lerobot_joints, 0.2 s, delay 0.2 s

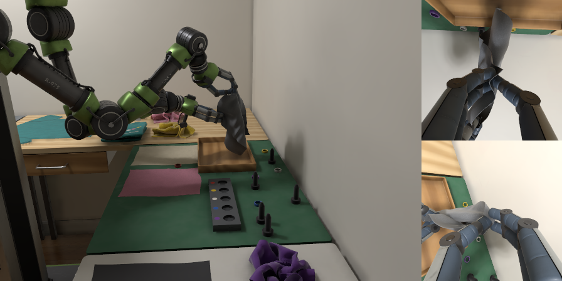R joints -21 39 95 20 -111 26, 716 70 268, 78 35 -52, 61 -23 76, 0, tips 0 -8 145, 12 3 147, -12 4 146. L joints -23 6 109 -60 -68 -49, 671 106 161, 93 -13 -34, 14 99 0, 0, tips 0 5 146, 12 -3 147, -12 -3 147. Torso joints 554. Base. Camera 589 -1149 509, 4 94 -33, 100 -5 -2
{"right_j1.pos": -21.3, "right_j2.pos": 38.9, "right_j3.pos": 95.0, "right_j4.pos": 19.6, "right_j5.pos": -111.4, "right_j6.pos": 25.7, "right_grip.pos": 0, "right_thumb_x.pos": 0.0, "right_thumb_y.pos": -8.4, "right_thumb_z.pos": 145.4, "right_index_x.pos": 11.5, "right_index_y.pos": 3.5, "right_index_z.pos": 146.6, "right_middle_x.pos": -11.5, "right_middle_y.pos": 3.9, "right_middle_z.pos": 146.0, "left_j1.pos": -22.8, "left_j2.pos": 5.9, "left_j3.pos": 109.3, "left_j4.pos": -60.1, "left_j5.pos": -68.2, "left_j6.pos": -48.6, "left_grip.pos": 0, "left_thumb_x.pos": 0.0, "left_thumb_y.pos": 5.4, "left_thumb_z.pos": 146.2, "left_index_x.pos": 11.5, "left_index_y.pos": -2.9, "left_index_z.pos": 147.3, "left_middle_x.pos": -11.5, "left_middle_y.pos": -3.1, "left_middle_z.pos": 147.1, "t1.pos": 554.5, "forward.pos": 0.0, "left.pos": 0.0, "turn_left.pos": 0.0}

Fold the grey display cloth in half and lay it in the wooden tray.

{"right_j1.pos": -19.2, "right_j2.pos": 39.2, "right_j3.pos": 94.6, "right_j4.pos": 30.4, "right_j5.pos": -108.8, "right_j6.pos": 43.2, "right_grip.pos": 0, "right_thumb_x.pos": 0.0, "right_thumb_y.pos": 4.8, "right_thumb_z.pos": 139.2, "right_index_x.pos": 11.5, "right_index_y.pos": -7.5, "right_index_z.pos": 141.5, "right_middle_x.pos": -11.5, "right_middle_y.pos": -5.1, "right_middle_z.pos": 141.7, "left_j1.pos": -17.0, "left_j2.pos": 3.0, "left_j3.pos": 113.8, "left_j4.pos": -49.0, "left_j5.pos": -59.0, "left_j6.pos": -59.1, "left_grip.pos": 0, "left_thumb_x.pos": 0.0, "left_thumb_y.pos": -10.7, "left_thumb_z.pos": 138.2, "left_index_x.pos": 11.5, "left_index_y.pos": 10.1, "left_index_z.pos": 141.2, "left_middle_x.pos": -11.5, "left_middle_y.pos": 9.1, "left_middle_z.pos": 141.4, "t1.pos": 554.5, "forward.pos": 0.0, "left.pos": 0.1, "turn_left.pos": 0.0}
